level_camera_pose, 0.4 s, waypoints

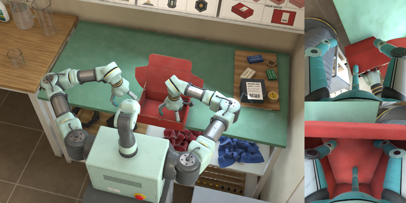R 84 1536 1112, -1 100 -1, -68 -1 -73, 101, tips 0 -58 146, 51 29 146, -51 29 146. L -149 1420 1136, 22 96 15, 0 -16 99, 99, tips 0 58 146, 50 -29 147, -50 -27 147. Base. Camera 1553, -1 79 62, 100 1 0
R521884528499600499432499427101t500500500i500500500m500500500 L463855534522596515500484599099t500500500i500500500m500500500 B500500500

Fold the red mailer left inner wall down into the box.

R521889528501600499432500426086t500501500i492497501m500499501 L468857533523596513492488599098t500498500i498501500m501499500
